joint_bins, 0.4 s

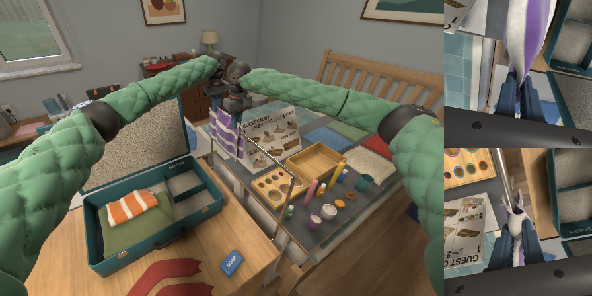R joints 83 36 -80 95 -97 96 31, 856 -142 1197, 1 0 -100, -46 89 0, 13. L joints 85 9 -78 58 79 -96 -106, 1005 -68 1198, 0 0 -100, -45 90 0, 8. Torso joints 865. Base. Head -5 38. Camera 176 -25 1636, 77 -6 -64, -9 -100 -1

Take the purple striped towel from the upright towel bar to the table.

129 129 129 129 129 129 128 23 129 128 129 129 128 127 129 15 128 128 128 128 128 128
